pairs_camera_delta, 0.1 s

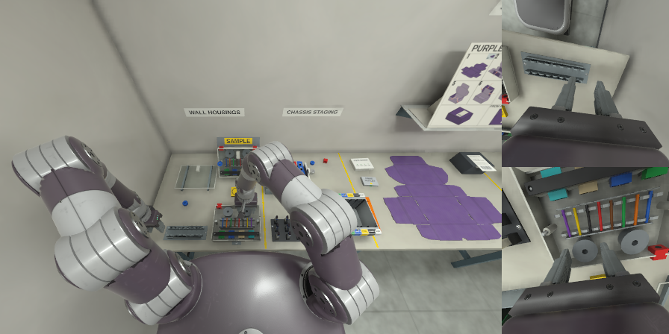R -21 203 856, 0 63 78, -100 0 0, 55. L -382 249 731, 1 62 78, -100 1 0, 37. Base. Head 0 52. Camera 846, 0 -62 -78

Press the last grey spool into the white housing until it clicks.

R: position x=+0 y=+0 z=+0 rotation rx=-0.1 ry=+0.0 rz=+0.0 grip=-40 | L: position x=+0 y=+0 z=+0 | base forward=+0 left=+0 turn_left=+0.0
